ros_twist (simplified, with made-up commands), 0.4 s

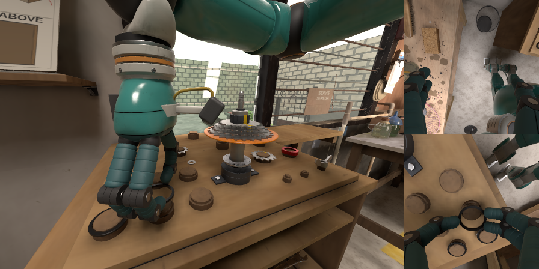R 349 -77 47, 0 0 -100, -80 60 0, 34, tips 0 -26 130, 12 25 131, -12 25 130. L 301 367 361, 0 0 -100, 0 -100 0, 126, tips 0 75 145, 12 -74 147, -12 -74 147. Base. Head -30 16. Camera 179 -47 178, 83 -48 -27, -50 -87 0

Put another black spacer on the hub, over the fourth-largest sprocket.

right_twist: {linear: {x: 0.007, y: -0.052, z: 0.074}, angular: {x: -0.05, y: 0.03, z: 0.00}}
right_gripper: {position: 0.019}
right_thumb: {thumb_x: 0.000, thumb_y: 0.000, thumb_z: 0.000}
right_index: {index_x: 0.000, index_y: 0.000, index_z: 0.000}
right_middle: {middle_x: 0.000, middle_y: 0.000, middle_z: 0.000}
left_twist: {linear: {x: 0.000, y: 0.000, z: 0.000}, angular: {x: 0.00, y: 0.00, z: 0.00}}
left_gripper: {position: 0.126}
left_thumb: {thumb_x: 0.000, thumb_y: 0.000, thumb_z: 0.000}
left_index: {index_x: 0.000, index_y: 0.000, index_z: 0.000}
left_middle: {middle_x: 0.000, middle_y: 0.000, middle_z: 0.000}
cmd_vel: {linear: {x: 0.000, y: 0.000}, angular: {z: 0.000}}
head: {pan: 0.00, tilt: 0.00}
